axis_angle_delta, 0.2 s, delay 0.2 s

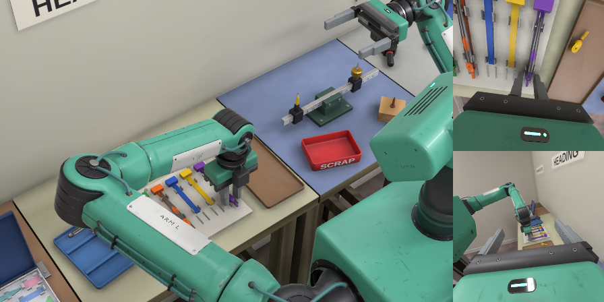R 545 -273 1113, 9 99 -7, 100 -9 -4, 110. L 525 40 825, 0 0 -100, 2 -100 0, 23. Camera -286 624 2043, 56 -39 -73, -58 -82 0

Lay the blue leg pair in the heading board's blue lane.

right position: 0.0 0.0 0.0; rotation: -0.80 -0.59 -0.04 0.1
left position: 0.9 4.5 2.6; rotation: 0.20 -0.74 0.64 5.2
